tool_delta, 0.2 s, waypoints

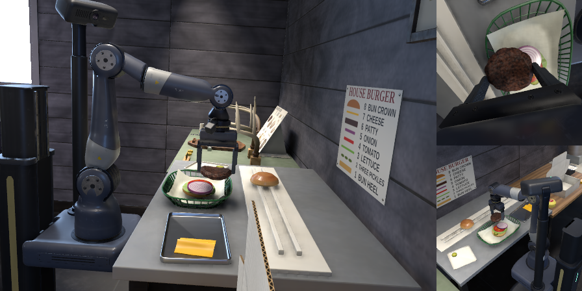R 12 288 1087, 0 100 0, -100 0 1, 95. Base. Camera 391, 1 19 98, 100 -6 0

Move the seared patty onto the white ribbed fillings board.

R498455499500500500499 B500500500
